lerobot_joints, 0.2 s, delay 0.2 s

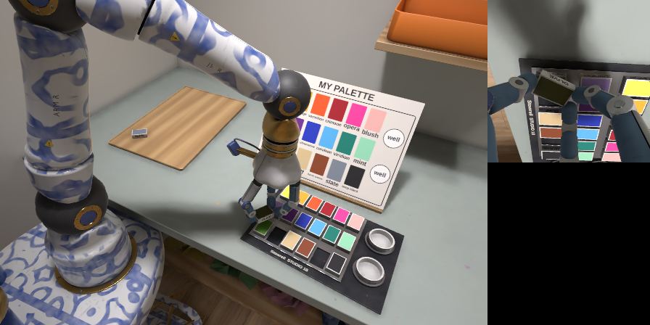R joints 20 7 -42 117 5 58 -28, 240 -312 54, 0 0 -100, 80 -61 0, 31, tips 0 -46 146, 10 7 147, -10 7 147. Torso joints 373. Base. Camera -199 -407 540, 72 26 -64, 37 -93 4
{"j1.pos": 20.2, "j2.pos": 6.5, "j3.pos": -42.3, "j4.pos": 117.0, "j5.pos": 5.1, "j6.pos": 58.0, "j7.pos": -27.7, "grip.pos": 21, "thumb_x.pos": 0.0, "thumb_y.pos": -45.7, "thumb_z.pos": 146.4, "index_x.pos": 10.2, "index_y.pos": 6.5, "index_z.pos": 146.8, "middle_x.pos": -9.9, "middle_y.pos": 6.7, "middle_z.pos": 147.4, "t1.pos": 373.0, "forward.pos": 0.0, "left.pos": 0.0, "turn_left.pos": 0.0}

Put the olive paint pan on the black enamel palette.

{"j1.pos": 26.9, "j2.pos": 11.1, "j3.pos": -40.1, "j4.pos": 114.5, "j5.pos": 8.2, "j6.pos": 56.6, "j7.pos": -58.2, "grip.pos": 11, "thumb_x.pos": 0.0, "thumb_y.pos": -41.0, "thumb_z.pos": 145.7, "index_x.pos": 10.3, "index_y.pos": 3.6, "index_z.pos": 146.1, "middle_x.pos": -10.0, "middle_y.pos": 3.2, "middle_z.pos": 146.8, "t1.pos": 373.0, "forward.pos": 0.0, "left.pos": 0.0, "turn_left.pos": 0.0}
